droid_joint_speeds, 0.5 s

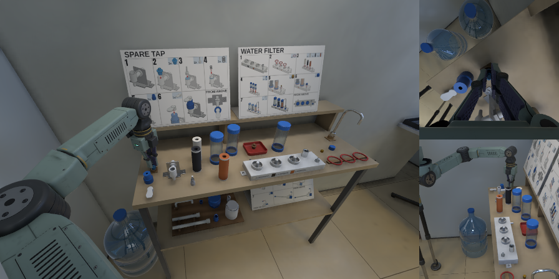R joints -49 98 84 81 83 97 -86, 805 88 43, 0 0 -100, 80 -60 0, 8. Torso joints 570. Base. Camera 242 -22 518, 80 -20 -57, -25 -97 0

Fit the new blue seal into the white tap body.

[0.00, 0.10, -0.08, 0.00, -0.09, 0.09, -0.03, 1.00, 0.000, 0.000, 0.000, 0.000]
